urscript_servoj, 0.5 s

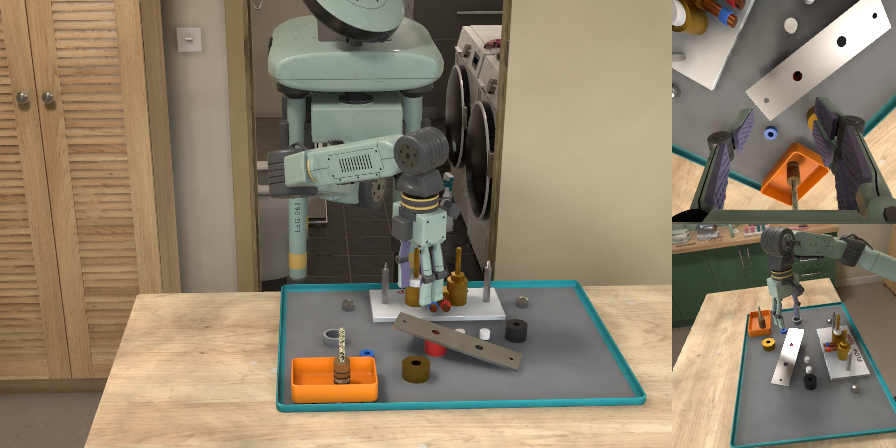R joints 30 110 -76 70 -74 110 -77, 790 77 134, -1 0 -100, 84 54 -1, 62. Torso joints 579. Base. Camera 2307 -104 879, -92 2 -38, 3 100 0
servoj([0.5289, 1.9244, -1.3204, 1.2301, -1.2930, 1.9186, -1.3507])
rq_move(124)
set_torso([0.579])
set_base([0.000, 0.000, 0.0000])

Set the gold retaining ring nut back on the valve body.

servoj([0.3768, 1.8305, -1.4300, 0.9345, -1.4430, 1.8331, -1.8298])
